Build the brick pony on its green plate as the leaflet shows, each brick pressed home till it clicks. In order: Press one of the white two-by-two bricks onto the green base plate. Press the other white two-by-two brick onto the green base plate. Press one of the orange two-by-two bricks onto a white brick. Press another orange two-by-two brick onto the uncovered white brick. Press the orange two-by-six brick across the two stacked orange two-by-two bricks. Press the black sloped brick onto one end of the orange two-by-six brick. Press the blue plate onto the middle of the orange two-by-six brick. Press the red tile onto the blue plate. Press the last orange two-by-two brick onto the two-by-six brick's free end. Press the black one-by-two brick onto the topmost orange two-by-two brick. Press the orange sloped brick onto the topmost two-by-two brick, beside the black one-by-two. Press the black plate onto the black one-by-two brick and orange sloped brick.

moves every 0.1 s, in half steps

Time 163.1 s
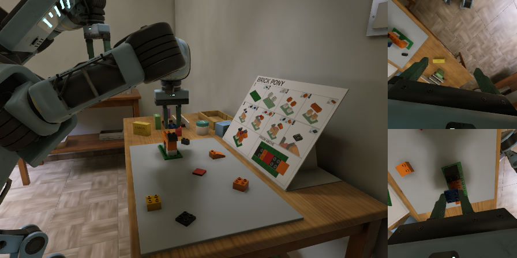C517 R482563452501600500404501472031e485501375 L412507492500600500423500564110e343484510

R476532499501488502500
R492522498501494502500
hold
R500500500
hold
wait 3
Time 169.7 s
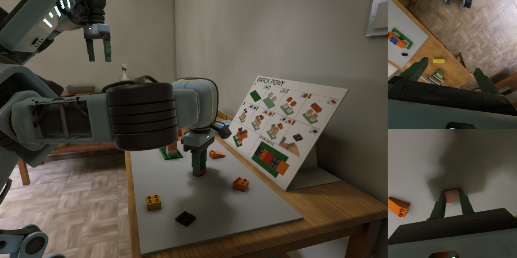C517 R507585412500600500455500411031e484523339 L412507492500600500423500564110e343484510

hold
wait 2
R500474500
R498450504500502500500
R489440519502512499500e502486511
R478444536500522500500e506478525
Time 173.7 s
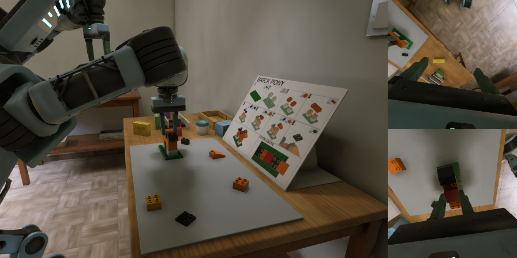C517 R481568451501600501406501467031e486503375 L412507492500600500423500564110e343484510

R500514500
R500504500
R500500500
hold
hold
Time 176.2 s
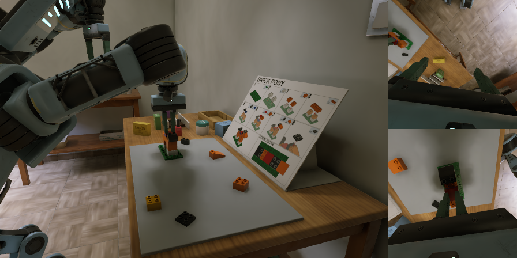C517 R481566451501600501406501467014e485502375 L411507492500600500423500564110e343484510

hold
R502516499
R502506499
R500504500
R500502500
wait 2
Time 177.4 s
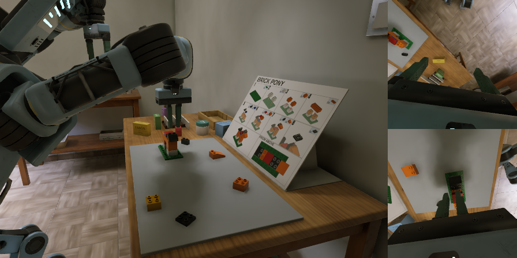C517 R486560446500600500408500461016e485502369 L412507492500600500423500564110e343484510

R569510422500476500500e507534429
R569522419498476501500e504540428
R568526421498476501500
R568530421500476500500
R568532421500476500500
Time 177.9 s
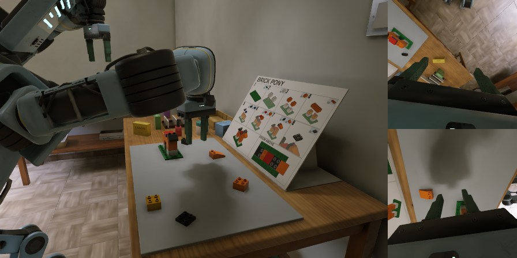C517 R507566422499600500420500440045e486512350 L412507492500600500423500564110e343484510

R569532422500476500500
R569532422499476498500
R568532421499476498500
R566532422500476500500
R562528429500478500500
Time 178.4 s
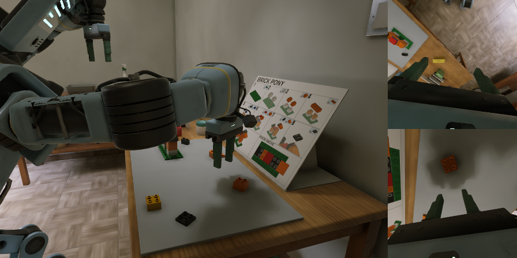C517 R525575401499600500435500424045e484522337 L412507492500600500423500564110e343484510

R556524435499480498500
R543516448499484498500
R531510463500488500500
R517504482
R506502494
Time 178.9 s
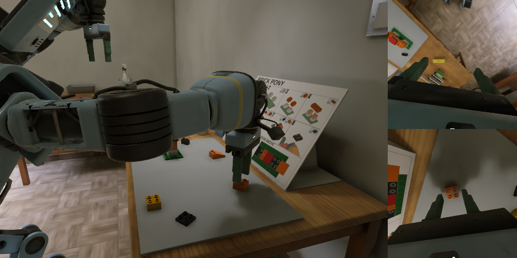C517 R534578391499600500444500417045e483525334 L412507492500600500423500564110e343484510

hold
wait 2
R500514500
R502528499
R502530499
R501520502
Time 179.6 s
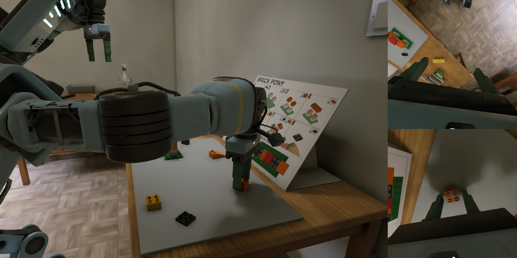C517 R534582391500600500444500417045e483525334 L412507492500600500423500564110e343484510

R498510501
hold
R500500500
R500500500500500500475
R500500500
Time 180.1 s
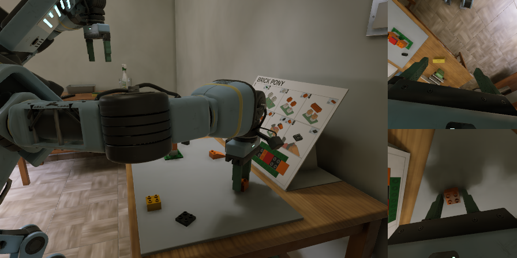C517 R534584391500600500444500417041e483526334 L412507492500600500423500564110e343484510

hold
hold
hold
hold
R500474500
R498450504
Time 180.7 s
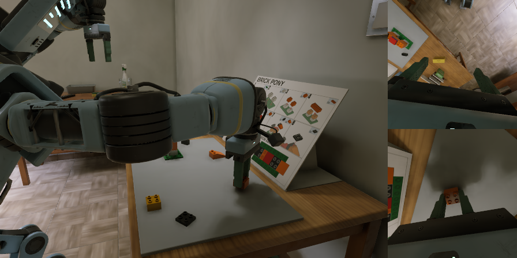C517 R534580391500600500444500417030e483525334 L412507492500600500423500564110e343484510

R482440524500508500500
R465442546500516500500e503484512
R450450563499518498500e507480522
R442460573500520500500e508476528
R438464578500520500500
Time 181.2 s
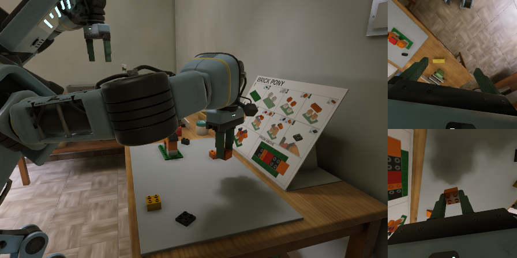C517 R522566406500600500432500427030e484520338 L412507492500600500423500564110e343484510

R435470580500520500500
R435476580501522502500
R436478582501522502500
R436482582500520500500
R433484581500520500500e506470561
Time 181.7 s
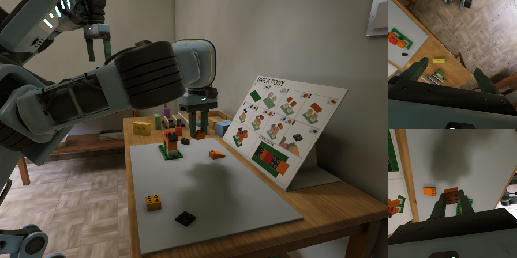C517 R504560428501600499419500441030e486510352 L412507492500600500423500564110e343484510

R433488581501522502500
R434492583501522502500
R434494583500520500500
R435498580500520500500
R441506574502520499500
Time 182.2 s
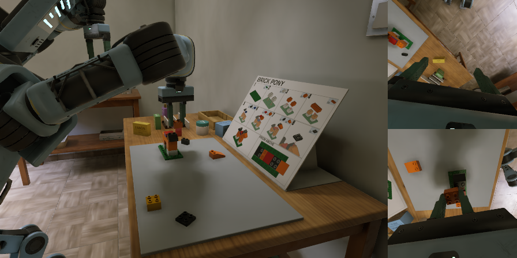C517 R486559450500600499409500458030e485501371 L412507492500600500423500564110e343484510

R448514567503518501500e494490564
R460518549501514502500e496500550
R474520533500510500500
R488514518
R496504505
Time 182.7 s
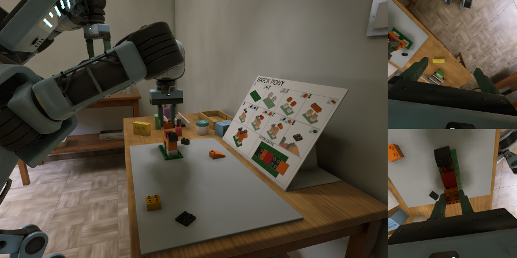C517 R478563460500600500406500467030e483500383 L412508492500600500423500564110e343484510

hold
hold
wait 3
R500510500
R500520500
R502522499500502500500
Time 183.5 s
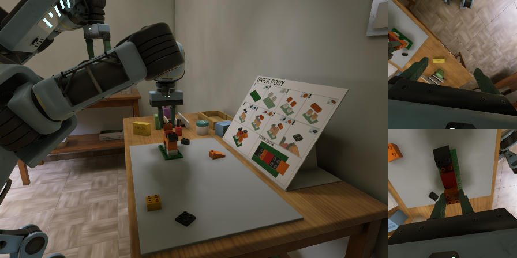C517 R478565459500600500406500467030e484501383 L412507492500600500423500564110e343484510

R503520498
R501512494
R498506494
R498504494
hold
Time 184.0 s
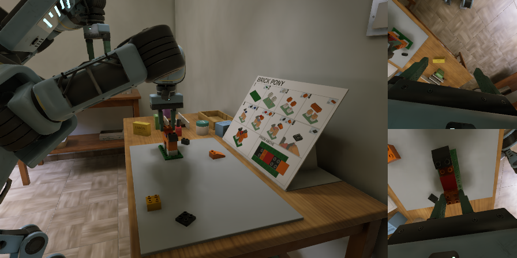C517 R478567459500600500405500468030e484501382 L412507492500600500423500564110e343484510

R502502499
R506504501
R504518502
R498532501
R499530503
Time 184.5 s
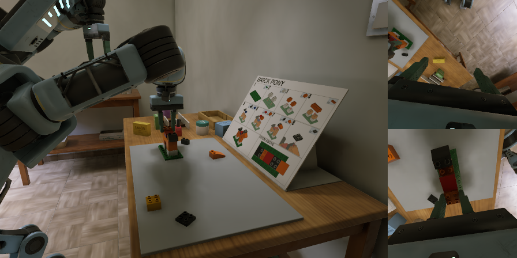C517 R478568459500600500405500468031e484502383 L412507492500600500423500564110e343484510

R501526502
R501510502
R501496502
hold
R498502501
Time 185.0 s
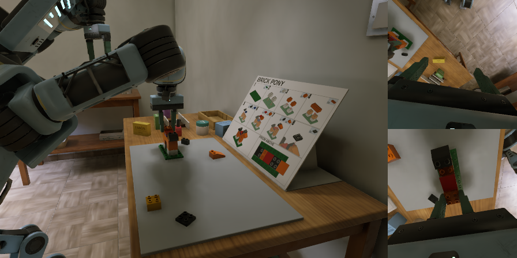C517 R479568459500600500405500468030e484501383 L412508493500600500423500564110e343484510

hold
hold
hold
R500502500500500500514
hold
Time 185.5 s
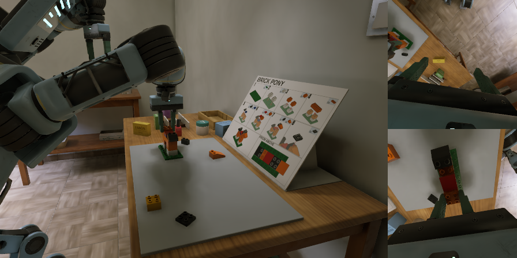C517 R478568459500600500405501468034e484501383 L412507492500600500423500564110e343484510

hold
hold
hold
hold
R500474500
R504448502500504500500
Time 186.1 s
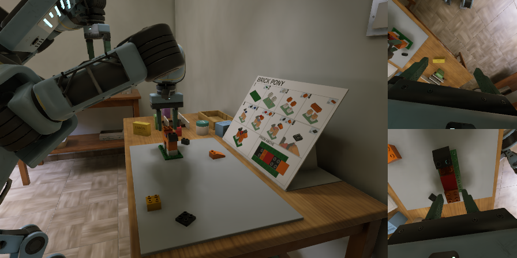C517 R479564459500600500405500468044e484501383 L412507492500600500423500564110e343484510

R517448515500522500500
R533466529498542501500
R548494541498556501500e494506539
R553518545500562500500e503530546
R547542539500564500500e507540541
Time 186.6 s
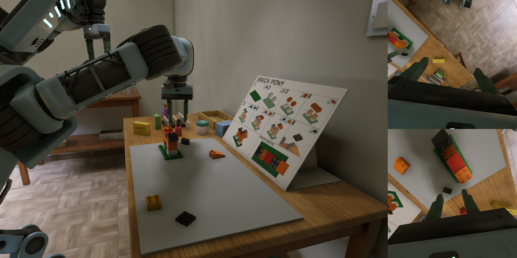C517 R489561468499600500401499513044e482501390 L412508492500600500423500564110e343484510

R537558531499564498500e509546532
R526564521501560497500e509542525
R516562514502552499500
R510548508502540499500
R505534504500530500500e504518502
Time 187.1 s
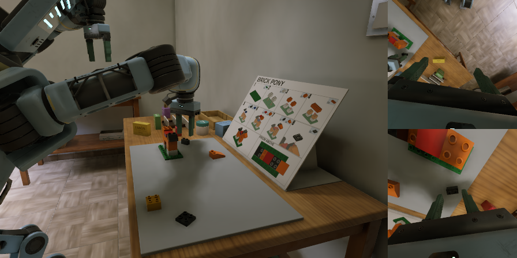C517 R494576473500600500418500557044e484510397 L412507492500600500423500564110e343484510

R503520501500516500500e506518501
hold
hold
hold
hold
R497516499
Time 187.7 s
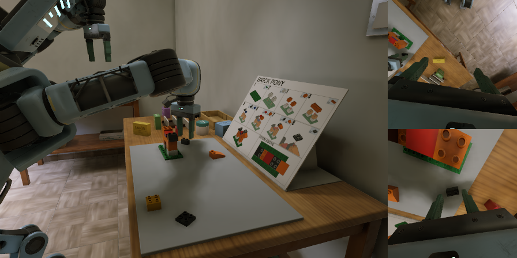C517 R495578473500600500421500561044e484512397 L412507492500600500423500564110e343484510

R497530499
R500530500
R500518500
R498510501
hold
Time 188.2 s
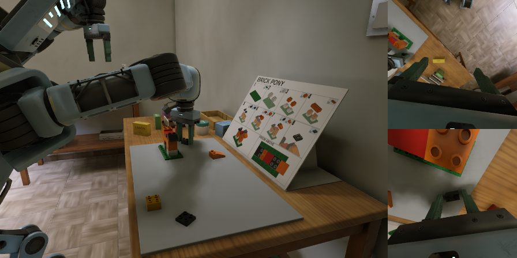C517 R494584473500600500420500561044e485514398 L412507492500600500423500564110e343484510

hold
R500500500500500500475
hold
hold
hold
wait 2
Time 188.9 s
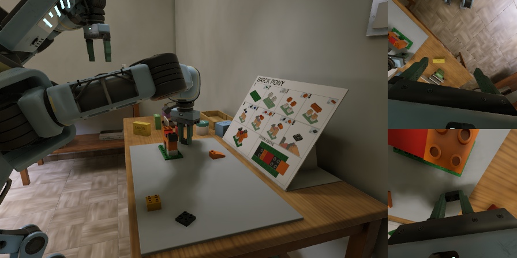C517 R494584473500600500420500561030e485514398 L412507492500600500423500564110e343484510

R500474500
R500448500500496500500
R499434498500478500500
R494434494500456500500
R490432488500442500500
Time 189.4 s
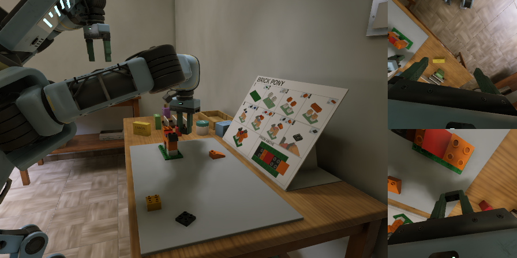C517 R494573472500600500414500551030e484509396 L412507492500600500423500564110e343484510

R480432480500438500500
R468442468500436500500
R458458458498436501500
R454482454498442501500e510500453
R455500456500448500500
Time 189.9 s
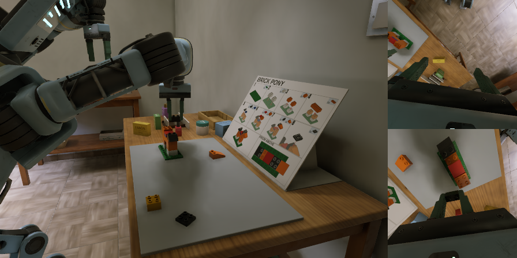C517 R486558464500600500400500495030e485504386 L412507492500600500423500564110e343484510

R466510465500460500500
R477510475498470501500
R487508487499484503500
hold
R500500500500500500500
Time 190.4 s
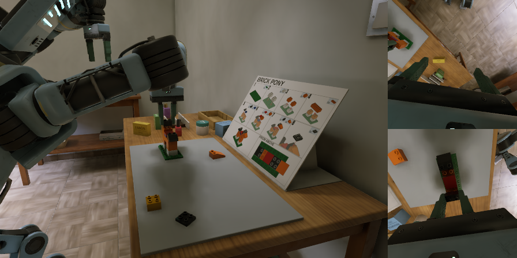C517 R479560457500600500406500467030e486506380 L412507492500600500423500564110e343484510

hold
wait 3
R501510502
R502520499500502500500
R500514496
R500502493
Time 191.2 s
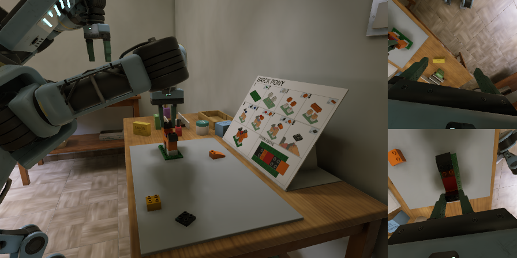C517 R479562457500600500405500468030e486506380 L412507492500600500423500564110e343484510

R499502498
R497502507
R501502509
R503502505
R503504498
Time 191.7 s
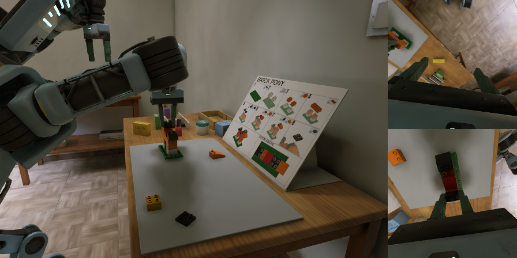C517 R479562457500600500405500468030e486506381 L412507492500600500423500564110e343484510

R503506493
R501518497
R498530504
R500528504
R500526504
